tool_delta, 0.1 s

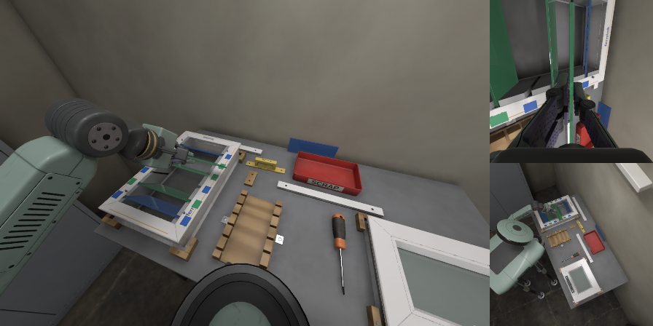R -167 315 351, 22 77 60, 27 -64 72, 4. Base. Head -4 44. Camera 489, 0 70 72, 100 0 0

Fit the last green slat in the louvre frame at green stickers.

R507501501500499500496 B500500500
